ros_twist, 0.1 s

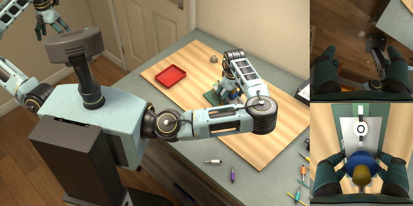R 444 -388 62, 0 -1 -100, -74 68 -1, 51, tips 19 -34 130, 19 34 131, -19 34 131, -19 -34 131. L 352 317 347, 0 0 -100, 0 -100 0, 112, tips 19 66 131, 19 -66 131, -19 -66 131, -19 66 131. Base. Camera -454 -433 1033, 61 27 -75, 31 -95 -9

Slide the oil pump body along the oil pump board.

right_twist: {linear: {x: -0.080, y: 0.068, z: -0.001}, angular: {x: 0.00, y: 0.01, z: 0.23}}
right_gripper: {position: 0.036}
right_thumb: {thumb_x: 0.000, thumb_y: 0.000, thumb_z: 0.000}
right_index: {index_x: 0.000, index_y: 0.000, index_z: 0.000}
right_middle: {middle_x: 0.000, middle_y: 0.000, middle_z: 0.000}
right_ring: {ring_x: 0.000, ring_y: 0.000, ring_z: 0.000}
left_twist: {linear: {x: 0.000, y: 0.000, z: 0.000}, angular: {x: 0.00, y: 0.00, z: 0.00}}
left_gripper: {position: 0.112}
left_thumb: {thumb_x: 0.000, thumb_y: 0.000, thumb_z: 0.000}
left_index: {index_x: 0.000, index_y: 0.000, index_z: 0.000}
left_middle: {middle_x: 0.000, middle_y: 0.000, middle_z: 0.000}
left_ring: {ring_x: 0.000, ring_y: 0.000, ring_z: 0.000}
cmd_vel: {linear: {x: 0.000, y: 0.000}, angular: {z: 0.00}}
